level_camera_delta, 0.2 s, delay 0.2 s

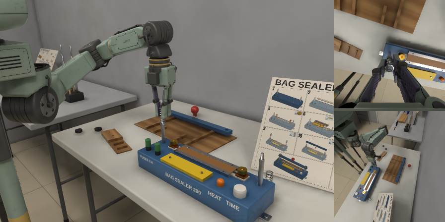R -28 289 816, 0 100 0, 84 0 -54, 17. Base. Camera 462, -1 33 94, 100 4 0

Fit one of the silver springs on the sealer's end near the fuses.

R500542500500500500493 B500500500
